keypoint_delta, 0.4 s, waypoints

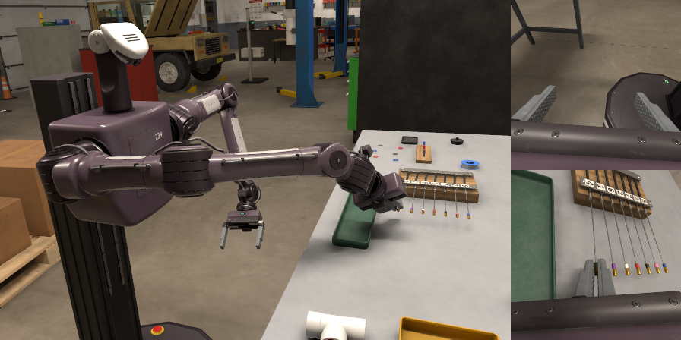R 323 449 946, 61 60 52, 79 -48 -38, 5. L -82 689 1204, -15 47 -87, -97 10 23, 110. Camera 1343, -2 34 94, 100 5 0

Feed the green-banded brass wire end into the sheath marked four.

R499499501489507505510494495 L500500500500500501500500501
